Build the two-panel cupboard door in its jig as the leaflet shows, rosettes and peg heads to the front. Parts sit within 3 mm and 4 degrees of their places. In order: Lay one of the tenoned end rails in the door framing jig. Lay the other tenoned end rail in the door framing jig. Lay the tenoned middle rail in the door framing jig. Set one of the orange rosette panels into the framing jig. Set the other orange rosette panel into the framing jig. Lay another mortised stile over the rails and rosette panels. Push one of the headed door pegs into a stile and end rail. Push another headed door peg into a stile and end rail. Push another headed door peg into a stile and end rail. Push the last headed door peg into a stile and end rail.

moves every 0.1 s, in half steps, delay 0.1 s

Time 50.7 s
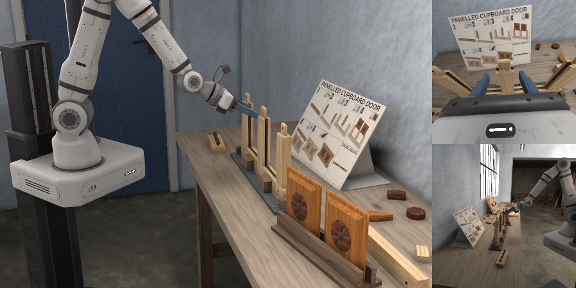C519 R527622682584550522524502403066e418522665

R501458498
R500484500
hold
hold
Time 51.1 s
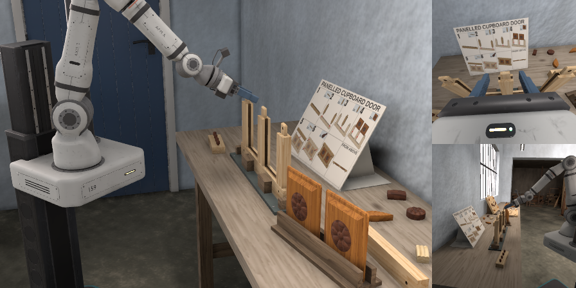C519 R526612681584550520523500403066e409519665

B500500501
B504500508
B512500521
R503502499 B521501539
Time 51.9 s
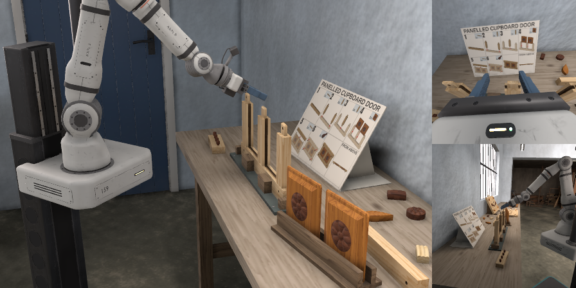C519 R534612690582549528533500405066e420520662

R499500502500498500500 B547505605
B548507607
B544507601
B538507593
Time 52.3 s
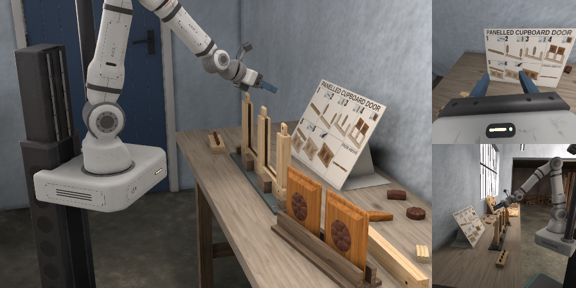C519 R543612712574550545552500415066e436520661

B532511573
R503502499 B523513547
R503502499 B513513526
R496494495500502500500
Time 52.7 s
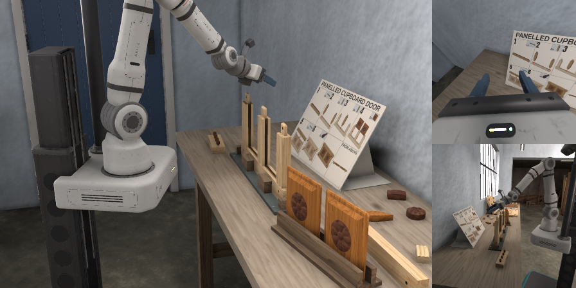C519 R541612736562550560570500428066e448520662

R502500497
hold
hold
hold
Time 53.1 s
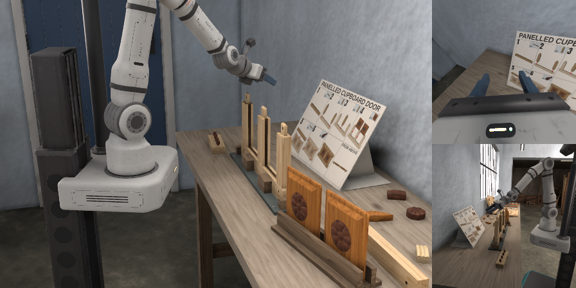C519 R542612736562550561570500428066e449519662

hold
hold
hold
hold
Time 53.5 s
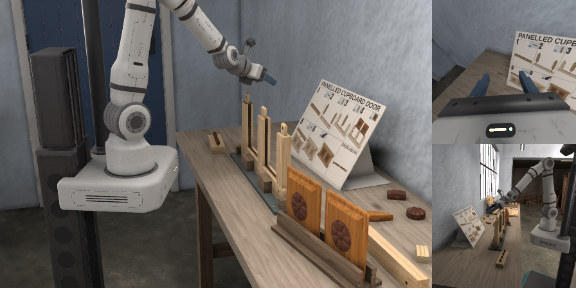C519 R542612736562550560570500428066e449519662

R494496478491500495500 B500500500
R489494452482500492500
R488492426474498489500
R485492415468498488486
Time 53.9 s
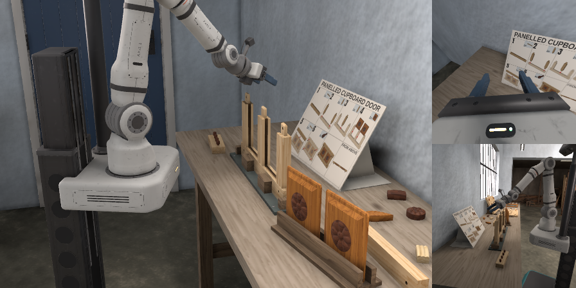C519 R542611731564551557569494428066e447519659

R486494409463498488500
R493498405462498489500
R495500402461498491500
R493500401460498493500
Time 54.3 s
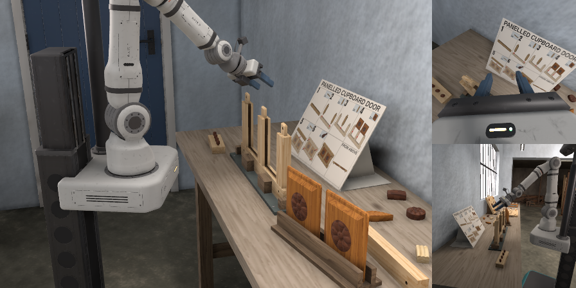C519 R539610713567558545569471434052e437517652

R496500400461498496500
R500502398462498498500
R501504396460498502500
R500504393460498504500
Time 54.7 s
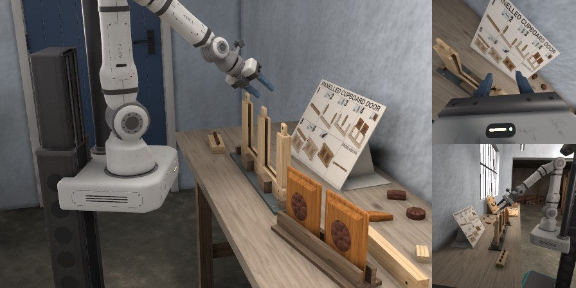C519 R537611690569567527569450448052e428517648

R501504392463498508500
R504506391463496511500
R507508390464496514500
R505512389464496518500
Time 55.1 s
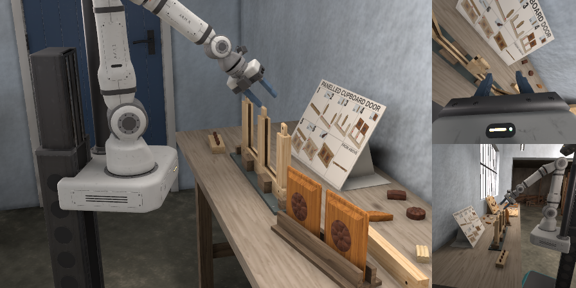C519 R537613669565576510573442465052e424517647

R506514387466494522500
R508514388470492524500
R509516389473490526500
R510518388475490527500
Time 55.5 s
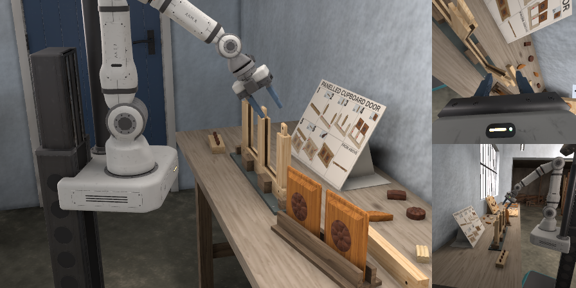C519 R538615647552585495583448482052e428517649

R512520389478488529500
R513520387483484532500
R516522389488482532500
R518524390491480532500
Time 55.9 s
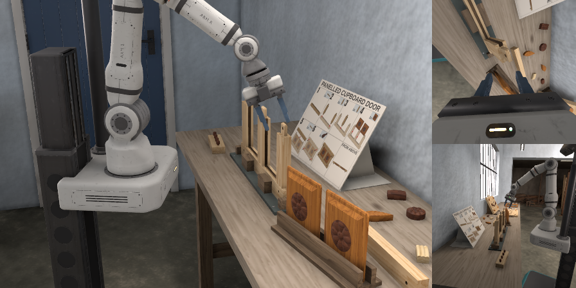C519 R540619624534593487594466497052e440517647

R522526392493478531500
R524528391499476530500
R528528393503474527500
R529530396505470524500
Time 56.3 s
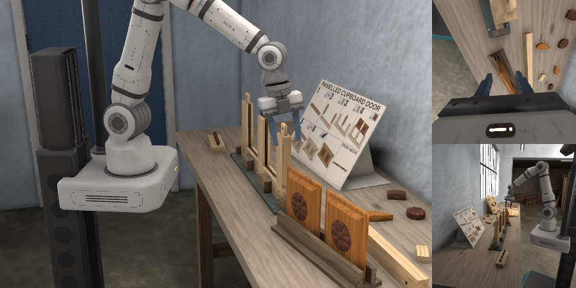C519 R545625602515598489598487514052e458521639

R533532401508468518500
R534534406509468517500
R534530423509472512500
R527526442507478509500
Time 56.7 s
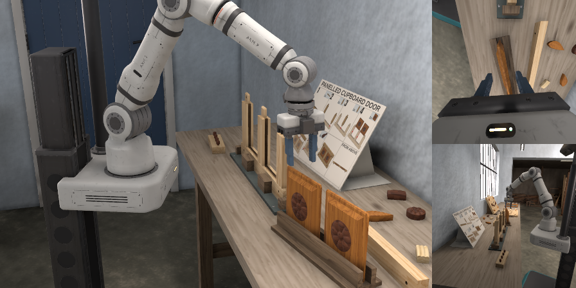C519 R552631582502600497594499535052e475530625

R516514470505488503500
R506506490
hold
R500498500498500499500
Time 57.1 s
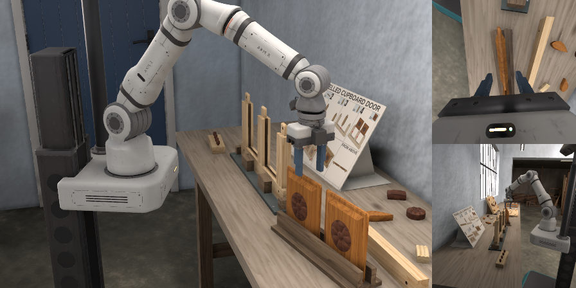C519 R555634576500600501591500542052e482537618

hold
hold
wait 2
R496512502
R495524504500500500486
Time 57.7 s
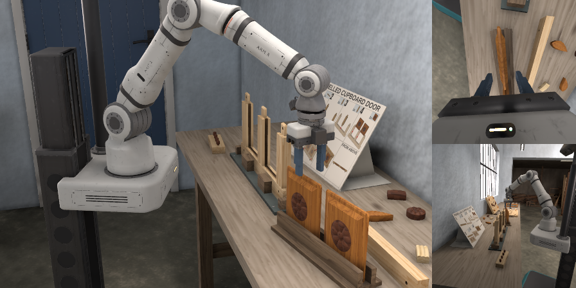C519 R555634576500600500591500542052e482536619

R496536502
R497542501
R497544501499500502500
R497542501
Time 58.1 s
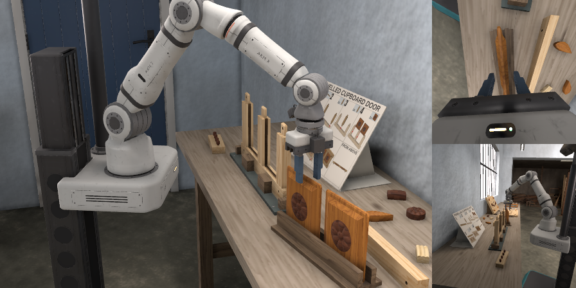C519 R554640577500600500591500542038e483538618

R500536500
R500528500
R500514500
hold
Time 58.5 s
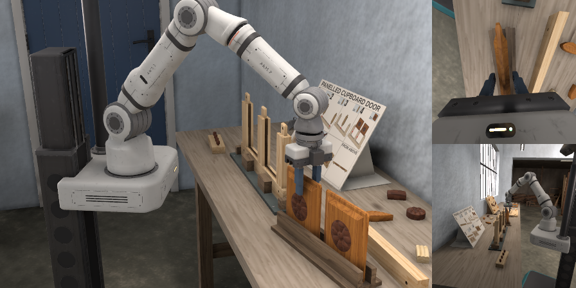C519 R554648577499600500591501542038e486540616

hold
R500500500500500500462
hold
hold
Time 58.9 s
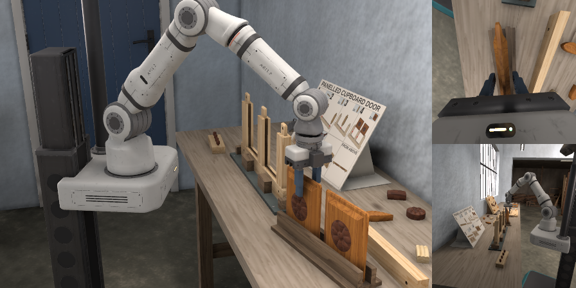C519 R554649577500600500591501542035e486540616

hold
hold
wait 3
R500484500
R500466500
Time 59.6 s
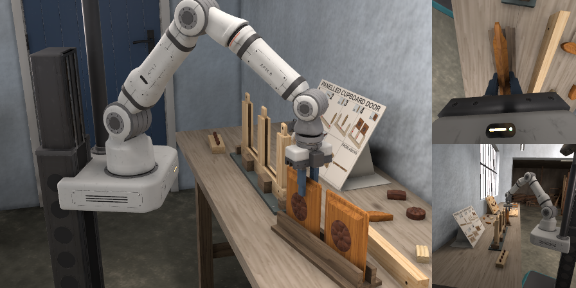C519 R554649577500600500591500542022e486540616

R499446502
R494436506
R486436520502504501500
R473440538502508504500
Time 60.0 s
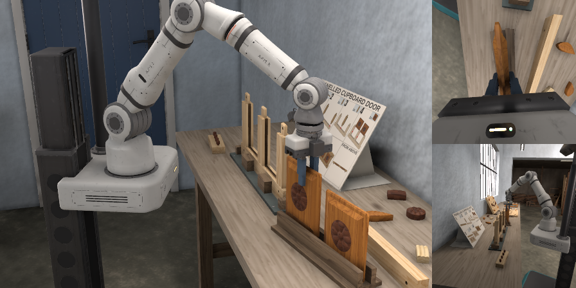C519 R554642577499600500591501542022e483537618

R461448563503512506500
R452452581505514508500
R452456590504514509500
R455456592502512508500
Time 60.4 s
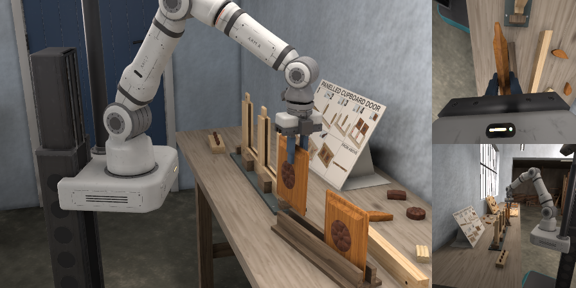C519 R546629589496600502594503535022e475530626

R460456595500510507500
R464456597501510505500
R467456596500508504500
R469456596500506504500
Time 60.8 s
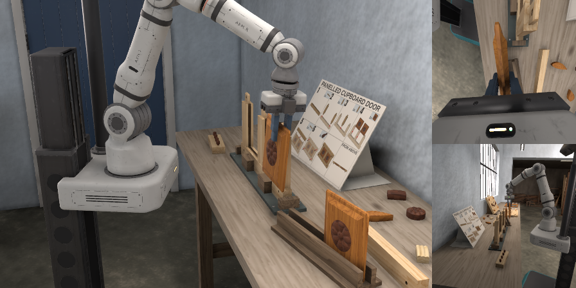C519 R538621608492600502596507527022e464523636

R473454598499504502500
R474454599499504502500
R477454598
R482456598498502499500
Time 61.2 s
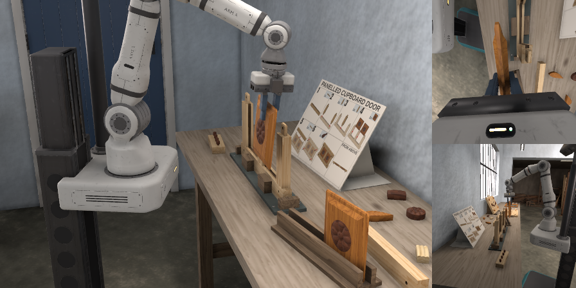C519 R533613625490600501597509524022e453520644

R485456600
R487456601498498499500
R491456602499498497500
R494456601499498497500
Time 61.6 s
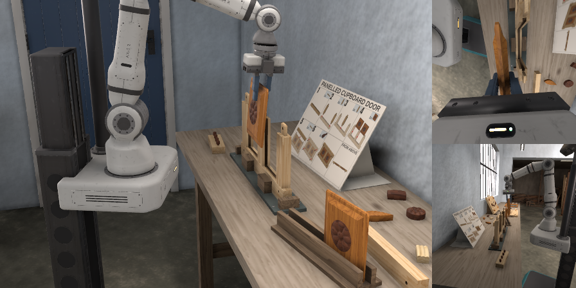C519 R528603648491600499597509523022e445518649

R496456602500498496500
R500456602500498496500
R504456604500498496500
R506456604500498496500
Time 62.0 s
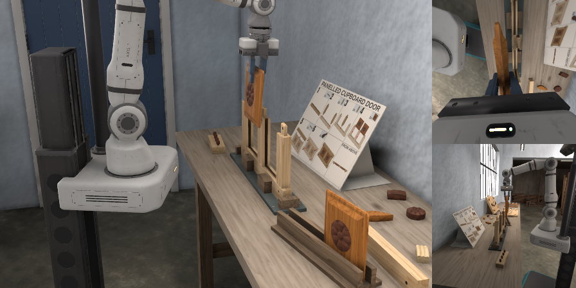C519 R527596666493600498597507524022e442518651

R509456603502500497500
R513460600503502495500
R517468593503502495500
R517478582503502495500
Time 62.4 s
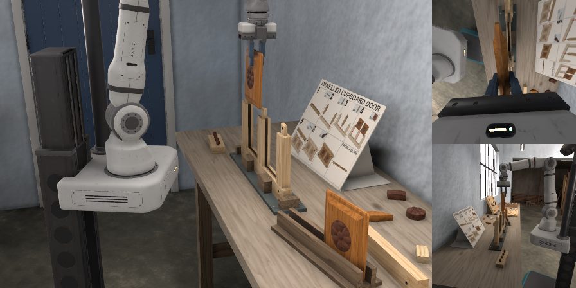C519 R529586689497600498597503524022e446518655

R513492556
R508504530
R504508509
R501502503
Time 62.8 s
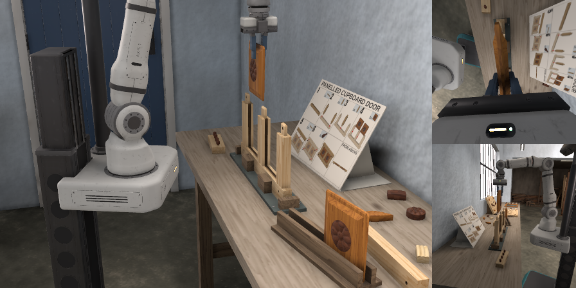C519 R531584701499600499597501523022e450519659

hold
hold
hold
R498502499501502498500
R497508498
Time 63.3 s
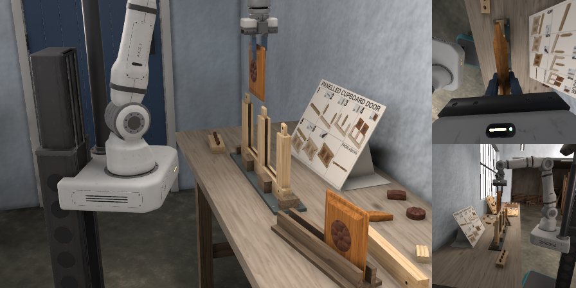C519 R532585702499600499597501523022e450519659

R492512498
R492512498
R496516500
R498522499
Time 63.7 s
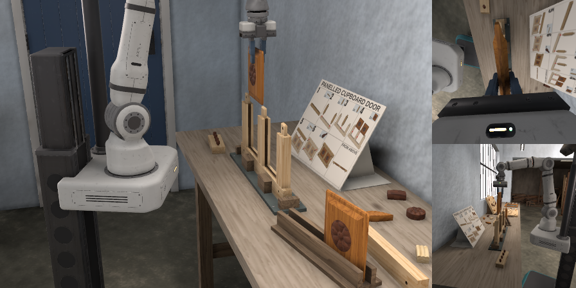C519 R531588701500600500597500522022e449519659

R500528500
R500530500
R498528499
R498522499
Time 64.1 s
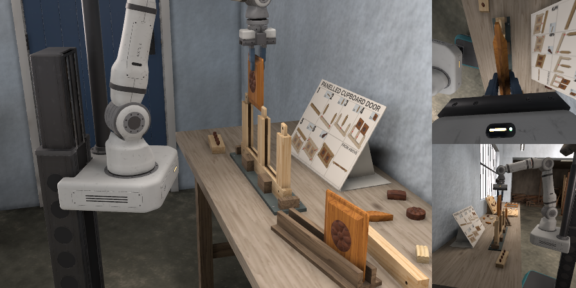C519 R531595701500600500597500522022e450519659

R498514499
R500508500
R500504500
hold
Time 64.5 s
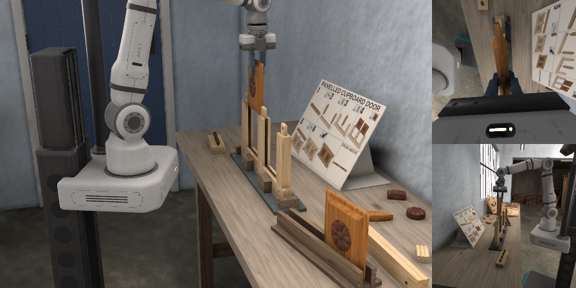C519 R531598701500600500597500523022e451519659

hold
hold
R500514500
R500532500
R500550500
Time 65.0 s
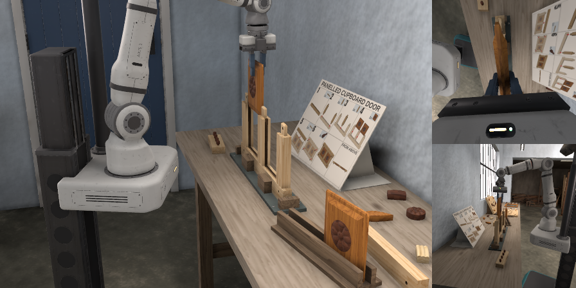C519 R531599701500600500597500523022e451519659

R500558500
R498566499
R498568499
R498568499
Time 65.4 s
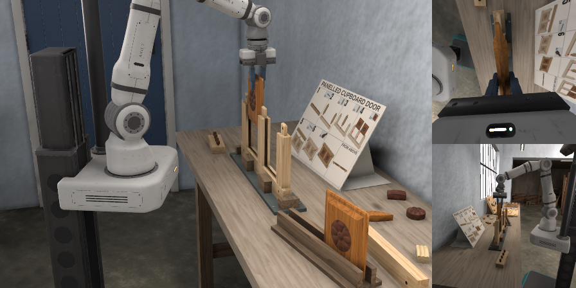C519 R531612701500600500597500523022e454520661

R500566500
R500564500
R498560499
R498552499
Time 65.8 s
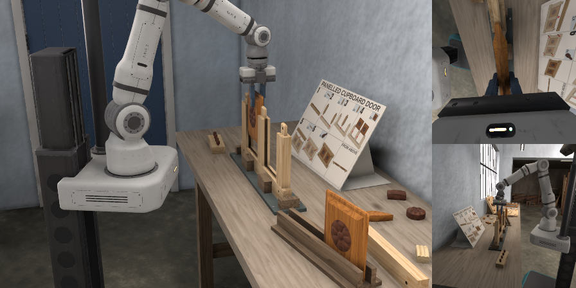C519 R531625701500600500597500523022e459522664

R498542499
R498532499
R498524499
R500516500
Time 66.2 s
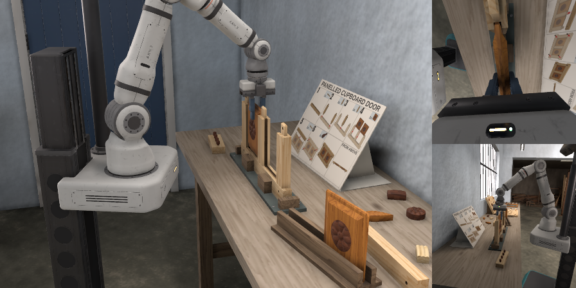C519 R531636701500600500597500523022e464524666

R500512500
R500506500
hold
hold
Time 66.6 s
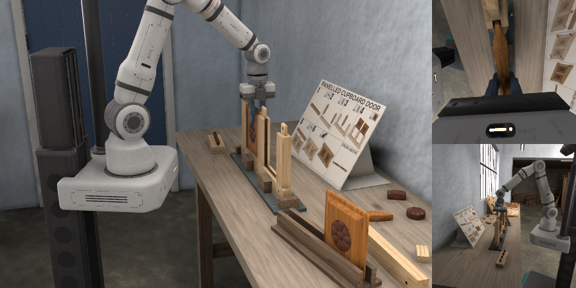C519 R531638701500600500597500523022e465525667

R499508502500502500516
hold
hold
hold
hold
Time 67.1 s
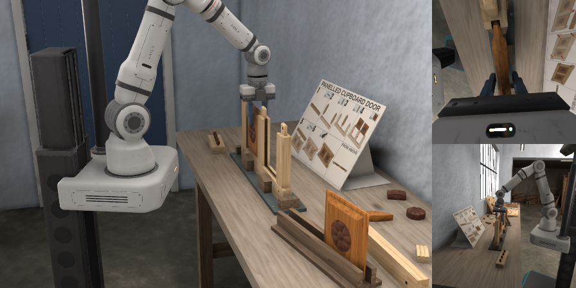C519 R531640702500600500598500522038e465525667

hold
hold
hold
hold
R500478500
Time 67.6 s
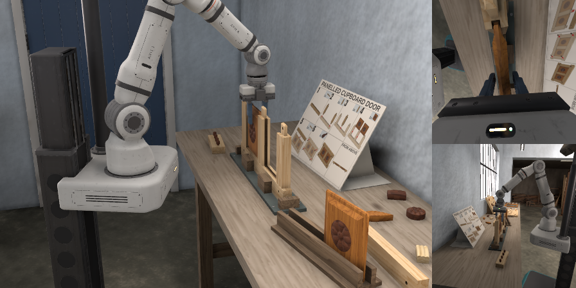C519 R531639701500600500598500522038e465525667

R500454500
R500430500
R502420497
R506422482
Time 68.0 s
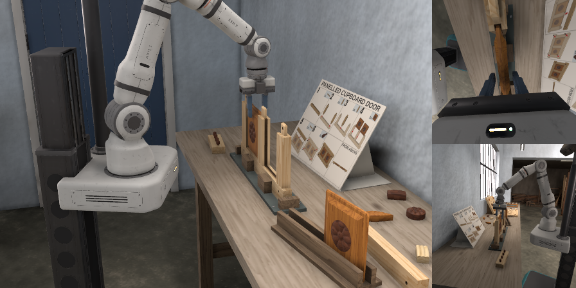C519 R531631701500600500598500522038e461523665

R510432464
R515454435499500502500
R522472411498502503514
R526486397500504504500
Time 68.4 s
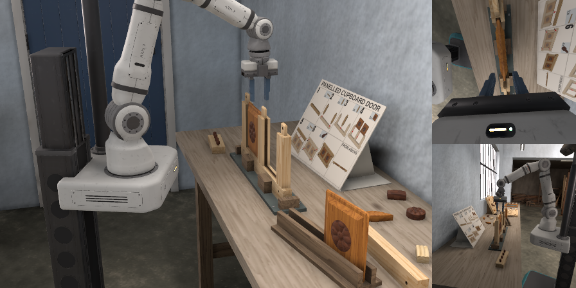C519 R532617694500600500598500522038e456521660

R526492392500504504500
R524496391500504504500
R525498390497502505500
R525500390499502506500
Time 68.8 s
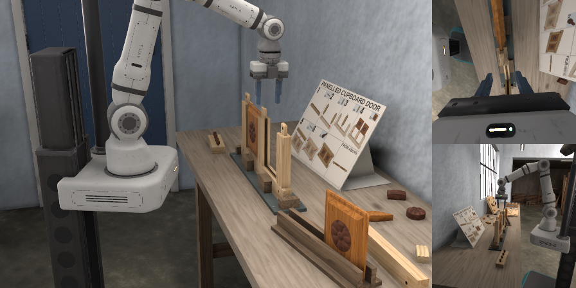C519 R538615673496600500598503519052e456520654

R527502391500502504500
R525502390501502503500
R524502391501502503500
R526504392500502504500
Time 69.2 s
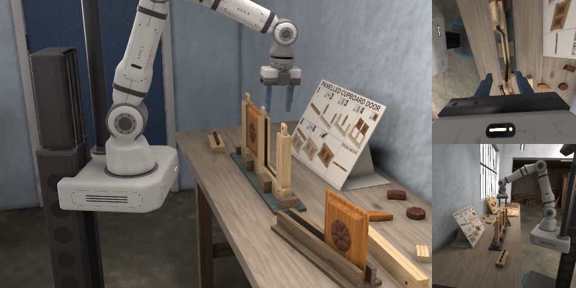C519 R543615650493600501598507518052e461522649

R526506392500500504500
R527508391501500503500
R524508391503498502500
R526510392
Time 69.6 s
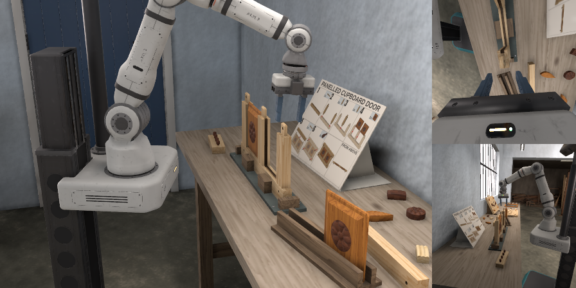C519 R548616630490600501598509517052e469525642

R528512393502496501500
R526512392503496499500
R526514392503496499500
R526514392501494498500
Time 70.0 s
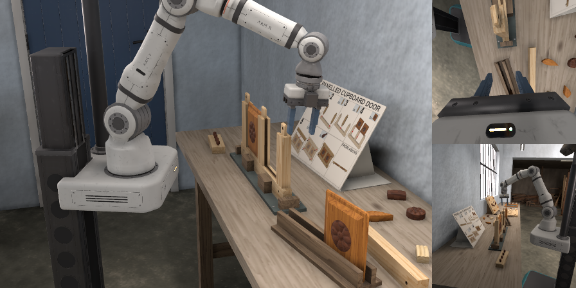C519 R554619605489599504597510520052e478530632

R526516392499492497500
R526518392500492496500
R526520392500492496500
R529522392500490496500
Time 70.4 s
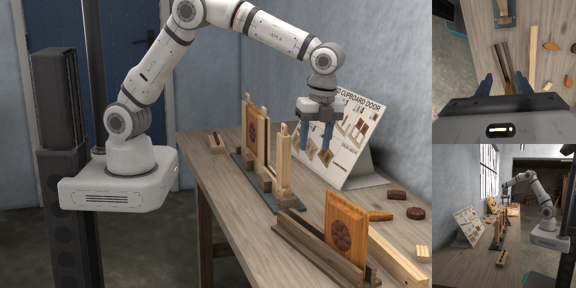C519 R559622583490599505597508525052e485538621

R528522393499490495500
R526524392497488494500
R526524392497488494500
R528526393496488491500
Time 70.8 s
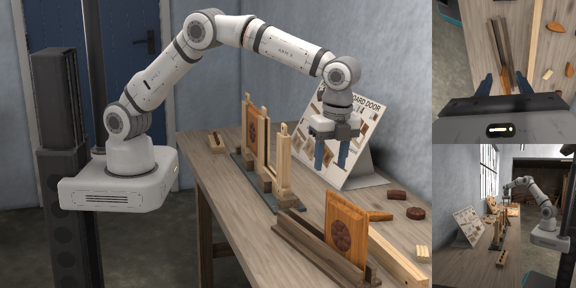C519 R565626561493600504595505532052e493550608

R528530398494488490500
R521528413495488492500
R516522433496490495500
R509514461
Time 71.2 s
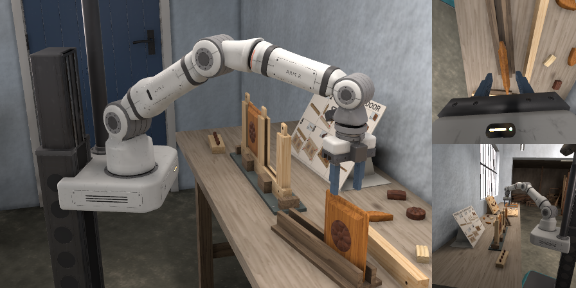C519 R570632540498600502592501540052e498565596

R503504488
R500498500498500499500
hold
hold
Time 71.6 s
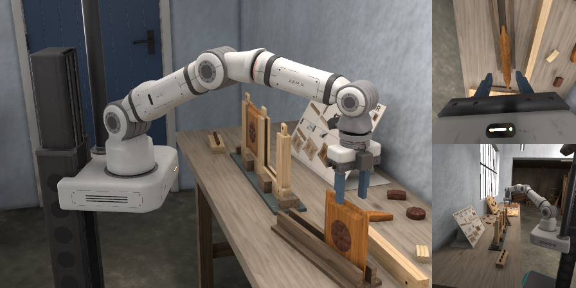C519 R571634535500600500591500542052e499570593

hold
hold
R504512505
R507524509498500499486
R507536509
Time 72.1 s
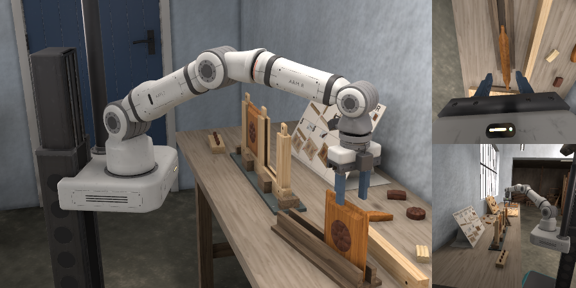C519 R572635536500600500591500542052e499570593

R503540506
R501544503
R502542501
R500536500
